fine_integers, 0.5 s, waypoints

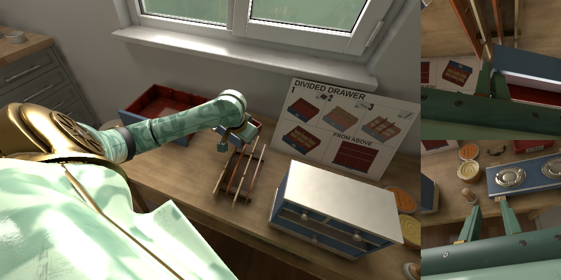R 511 -413 210, 66 32 -68, 44 -90 0, 32. L 500 307 174, 47 -1 -88, 0 100 -1, 4. Base. Head 47 48. Camera 108 60 667, 45 49 -75, 73 -68 0
51091,-41343,21035,-26529,-6202,-11580,3202,49975,30701,17422,-72,26502,-141,428,0,0,0,8231,8395

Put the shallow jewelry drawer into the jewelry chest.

51037,-41472,21004,-26512,-6192,-11588,3202,49943,30585,17538,-43,26482,-31,12,-1688,-6721,820,8214,8395
